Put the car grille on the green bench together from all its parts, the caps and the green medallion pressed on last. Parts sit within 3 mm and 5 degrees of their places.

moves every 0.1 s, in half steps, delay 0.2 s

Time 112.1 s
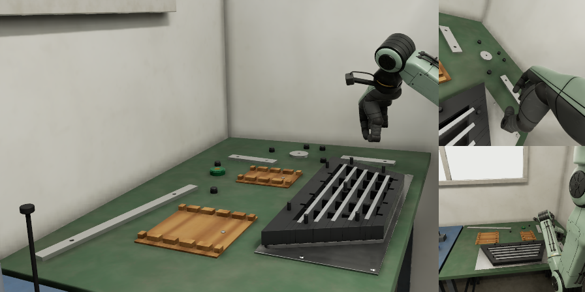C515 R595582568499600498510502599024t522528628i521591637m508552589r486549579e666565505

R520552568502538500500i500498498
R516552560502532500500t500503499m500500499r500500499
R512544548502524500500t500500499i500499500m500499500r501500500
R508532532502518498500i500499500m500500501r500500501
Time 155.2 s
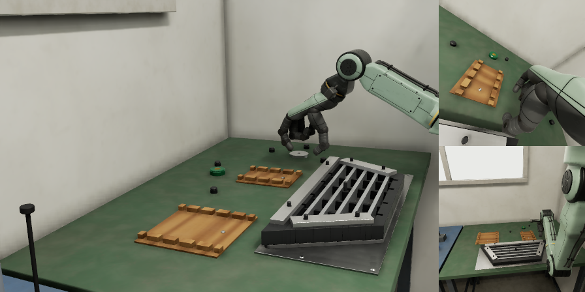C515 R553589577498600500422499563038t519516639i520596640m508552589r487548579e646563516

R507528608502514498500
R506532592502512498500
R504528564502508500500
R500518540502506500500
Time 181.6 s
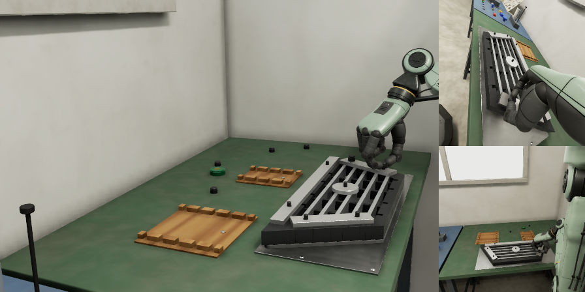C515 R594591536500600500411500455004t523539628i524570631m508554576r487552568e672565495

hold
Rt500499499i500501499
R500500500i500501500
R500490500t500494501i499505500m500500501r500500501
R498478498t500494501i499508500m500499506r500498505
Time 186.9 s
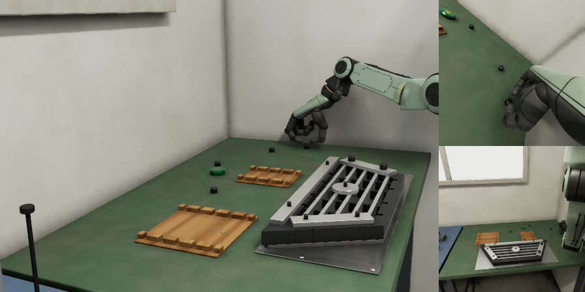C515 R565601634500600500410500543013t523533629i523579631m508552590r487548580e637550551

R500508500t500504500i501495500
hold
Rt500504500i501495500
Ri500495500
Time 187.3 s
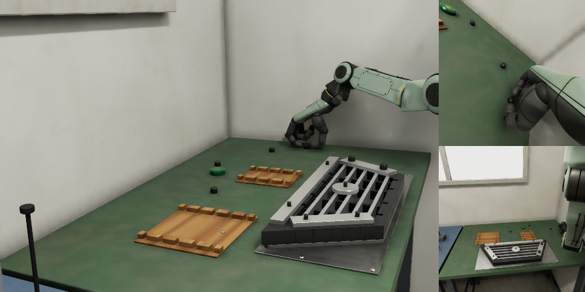C515 R565604634500600500410500543012t523534629i523578631m508552590r487548580e637550551

Rt499502500i500495500
Rt499500500i500498500
Rt500501498i500498498m500500499r500500499
Rt501504497i501495497m500500496r500500496
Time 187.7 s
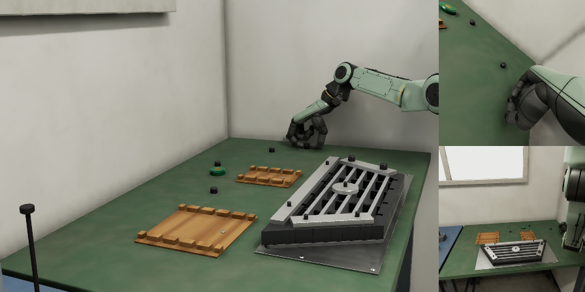C515 R565604634500600500410500543005t522537629i524572631m508552590r487548580e637550551

Rt501507496i501493496
R500494498t501507497m500500496r500500496
R500486496t501508497i501492497m500500496r500500497
R500478480t501508498m500500496r500500497
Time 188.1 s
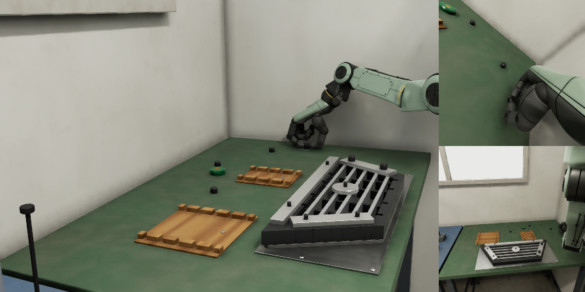C515 R565604634500600500410500543004t522538628i524570630m508552587r487549576e637550551

R500474460m500500496r500500497
R500474430m500500496r500501497
R500476402
R499478382m500500496r500501497
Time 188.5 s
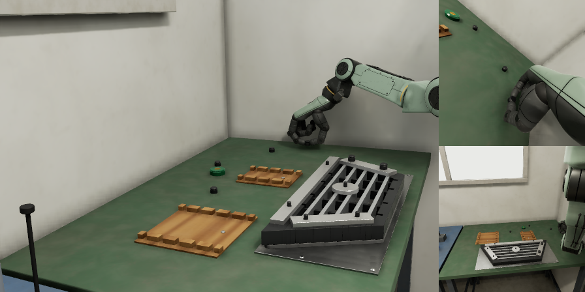C515 R565600630500600500410500543003t522539628i524570630m508553582r487549573e638552548

R497480374
R497482372
R499482372m500501498r500501498
R499482370
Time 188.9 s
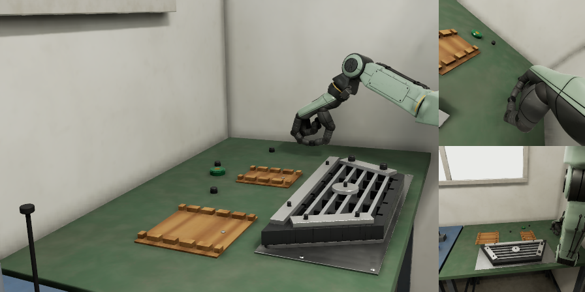C515 R564595606500600501410499543003t522539628i524570630m508553577r487550569e644560531

R499482370
R499482372
R499484376
R499488392
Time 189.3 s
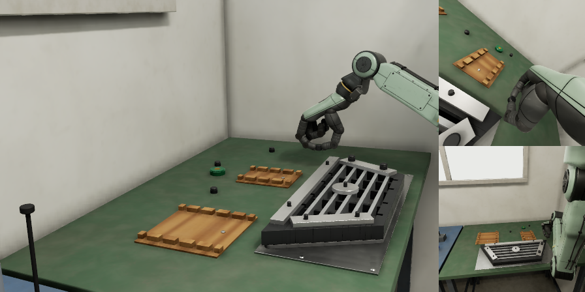C515 R564591577500600501410499543004t522539628i524570630m508554576r487551568e653565514

R500494412
R498500444
R498502472
R498502490
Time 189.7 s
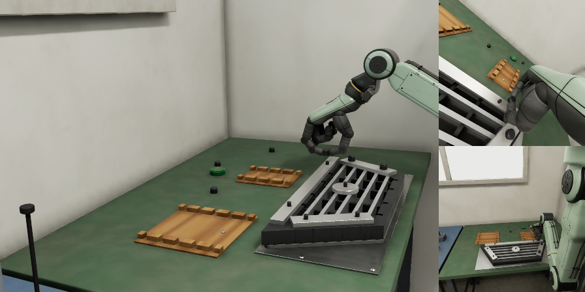C515 R564588554500600501410500543004t522539628i524570630m508554576r487551567e661566506

R500502498
hold
hold
hold
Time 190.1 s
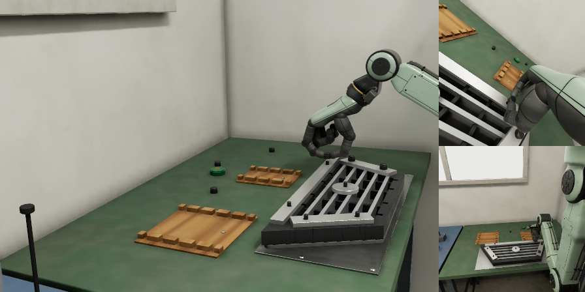C515 R564588550500600500410500543004t522539628i524570630m508554576r487551567e663566505

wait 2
R500502500
R500506500
R500508500
R498508500
R500508500
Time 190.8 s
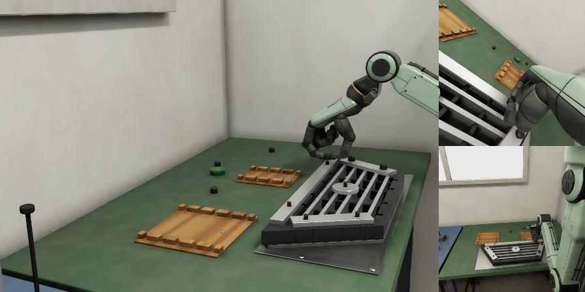C515 R564589550500600500410500543004t522539628i524570630m508554576r487551567e663566505

R500506500
R500506500
R500506500
hold
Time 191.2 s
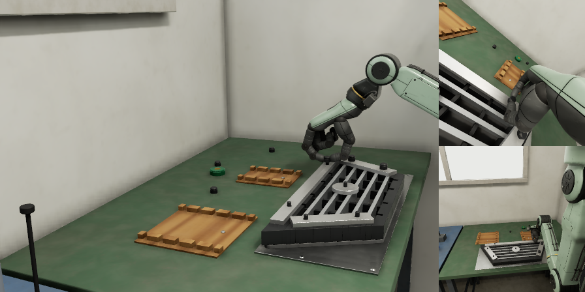C515 R564591550500600500410500543004t522539628i524570630m508554576r487551567e663566504

hold
hold
R500502500t501504499i501496498
R500504500t500499500i500499500
R500504500i500501500
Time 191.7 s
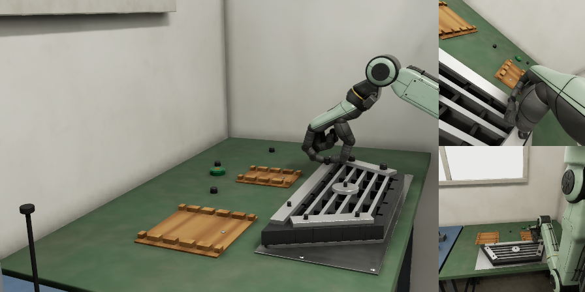C515 R564591550500600500410500543004t522539628i524570630m508554576r487551567e664566504

hold
Rt500499500i500501500
R500498500i500501500
R500488500t500495500i499505500m500500501r500500501
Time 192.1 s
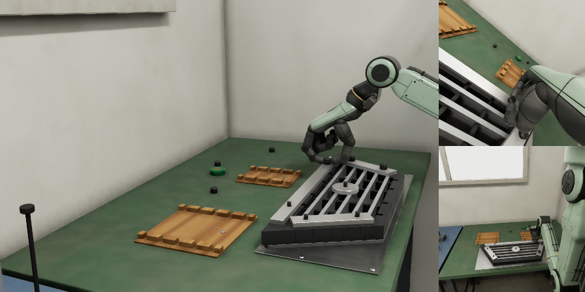C515 R564592550500600500410500543006t522537628i524571631m508554576r487551567e664566504

R498480500t500494500i499509499m500499506r500498506
R488478504t500496500i499507499m500498509r500499506
R480484506t501500500i499503500m500499510r500499507
R480500506t500503500m499500507r500499507
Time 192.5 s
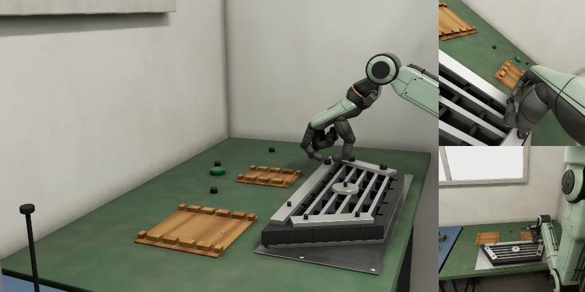C515 R564590550500600500410500543012t522533628i524576630m508553577r487550569e663566505

R486514506m499501505
R492520504i500499500
R498524500m500500502
R502526498r500500501
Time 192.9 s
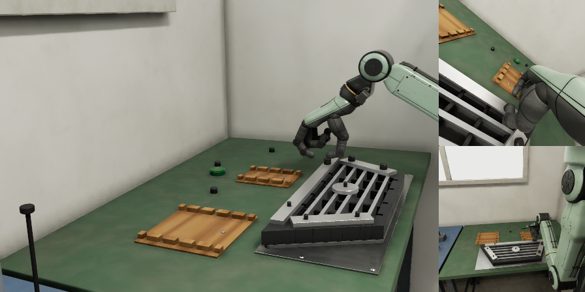C515 R560589551500600500410500543013t522534628i523579631m508552588r487548578e659566507

R500530500t501499503
hold
Rt501497505
hold
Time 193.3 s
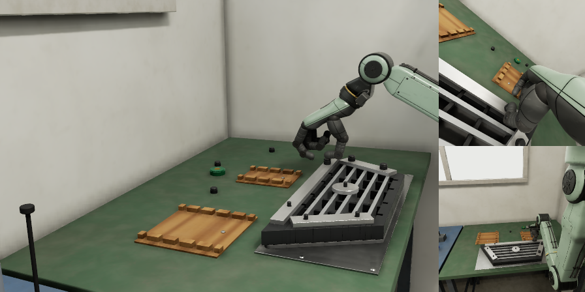C515 R560590551500600500410500543010t521536625i523579630m508552589r487548580e659565507

Rt502496506
Rt502495507
R498520500t502495507
R498512502t502494508
R496502508t502494508
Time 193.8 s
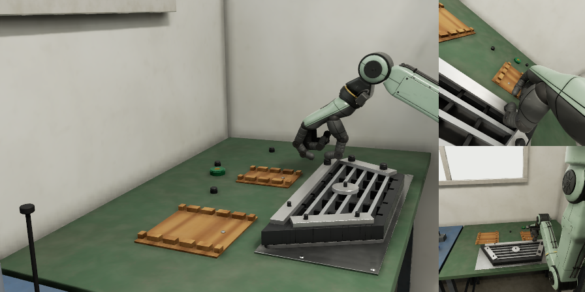C515 R560590551500600500410500543010t522536626i523579630m508552589r487548580e659566507

R494492520t501494507i500501500
R488492546t500495505
R480498572t498497502
R472504596t499501497
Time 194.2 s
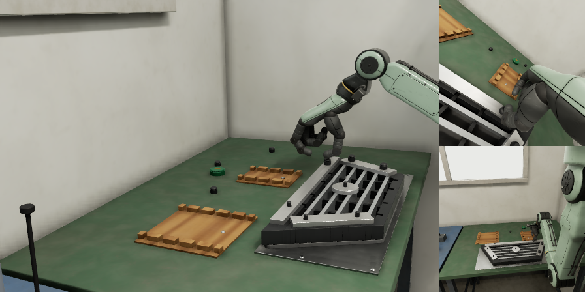C515 R558588555501600500410501543015t524531633i523579631m508552589r487548580e657566508

R467512610t499504495
R465516616t499504495
R465516618
R465516620
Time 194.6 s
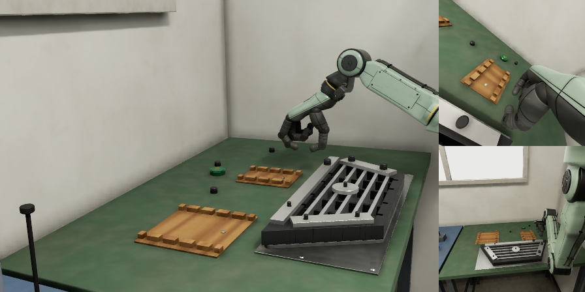C515 R552590576501600499410501543015t523531631i523580631m508552589r487548580e646563517

R465516618
R467516612
R469516608
R468514600
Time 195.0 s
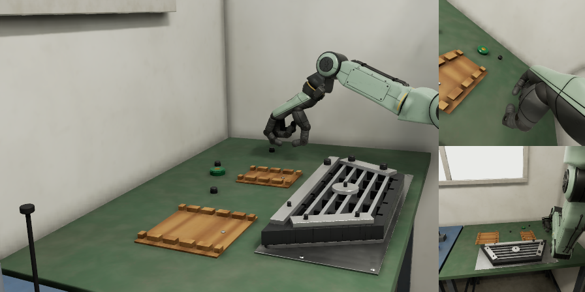C515 R545594602501600499410501543013t522533629i523580631m508552589r487548580e634557533

R470512594
R478510572
R484506546
R492502522
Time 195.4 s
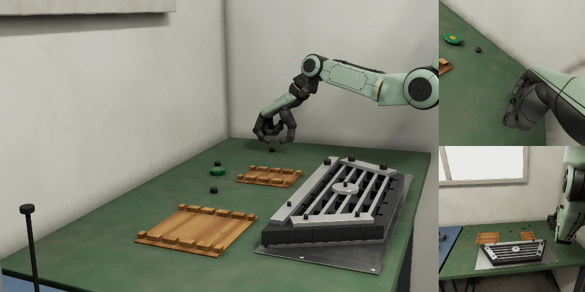C515 R538597624501600499410501543013t522533629i523580631m508552589r487548580e624546550

hold
R500500500
hold
hold
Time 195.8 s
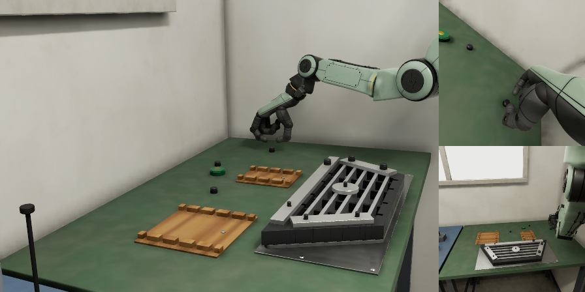C515 R537597628500600500410500543013t522533629i523580631m508552589r487548580e622541555

hold
hold
R498510498
R498522500
R500526500
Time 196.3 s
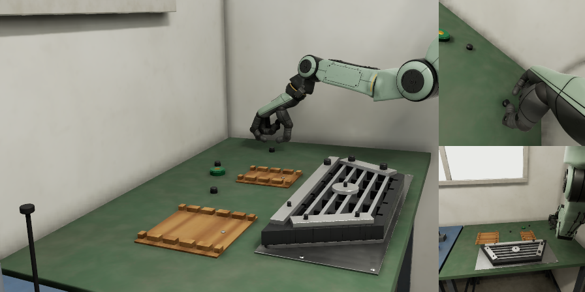C515 R537598629500600500410500543013t522533629i523580631m508552589r487548580e622542554

R500522500
R500518500
R500512500i500498500
R500508500502500500500t500503500i500495500
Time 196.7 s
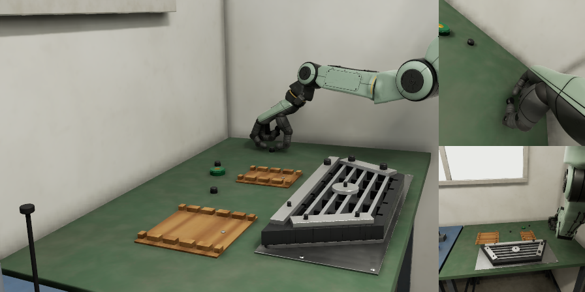C515 R537603629500600500410500543013t522533629i523580631m508552589r487548580e621541554

hold
Rt500504500i501495500
Ri501495500
Rt500502500i501495500
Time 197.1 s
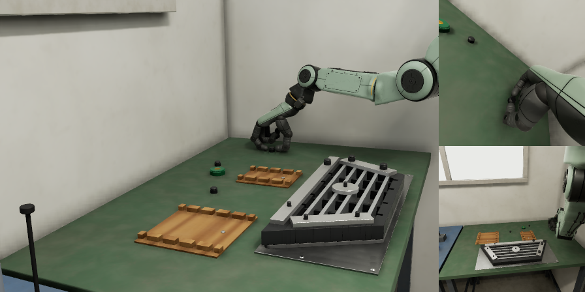C515 R537604629500600501410500543009t522536629i524576631m508552589r487548580e621542554

Rt500502500i500495500
Rt500499499i500499499
Rt501503497i501496497m500500497r500501497
Rt501507496i501494496m500500496r500500496
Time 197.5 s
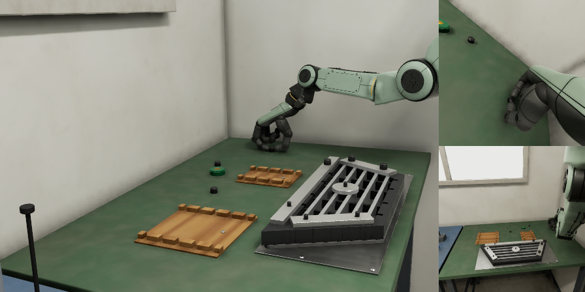C515 R537604629500600501410500543005t522537629i524571631m508552589r487548580e621542554

R500494500t501508497i501493497
R502486496t501508497i501493497m500500496r500500497
R504472486i502492497m500500496r500500497
R504458470r500500497
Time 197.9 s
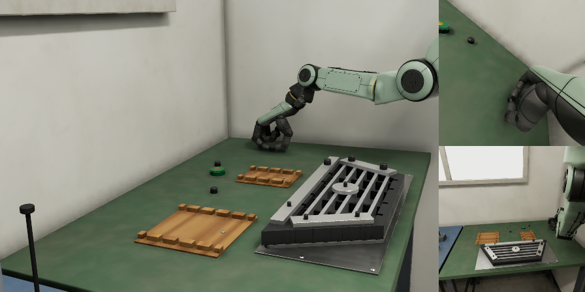C515 R537603629500600501410500543004t522538628i524570630m508552586r487548576e621542554

R508450448t501508498i501492497m500500496r500500497
R512446430m500500496r500501497
R514452410
R515462394t501508497m500500497r500501497
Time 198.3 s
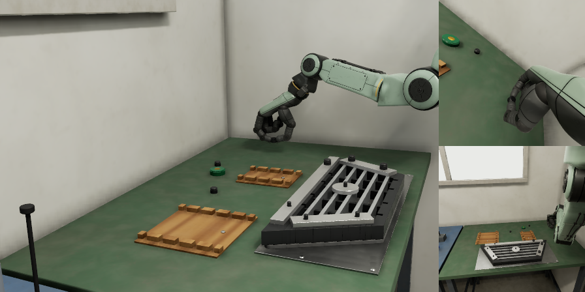C515 R538594620500600501410499543003t522539628i525570630m508552581r487549572e624546549

R517478382
R519492376m500501498r500501498
R519500374
R519502372m500502499r499502499
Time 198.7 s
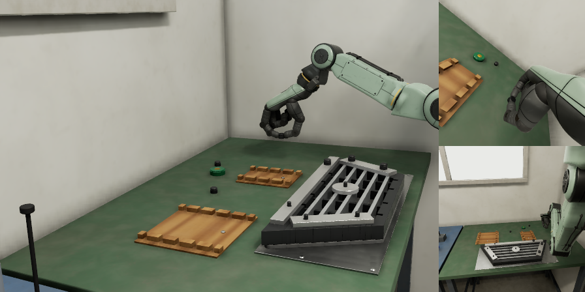C515 R542587597499600501410499543003t522539628i524570630m508552577r487550569e631555535

R519502372
R519502372
R519502372
R519502372
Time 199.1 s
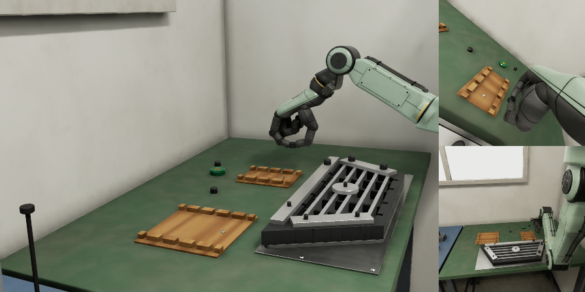C515 R546587569500600502410499543004t522539628i524570630m508554576r486552568e641562519

R519502374
R519502374
R519502374
R517502376
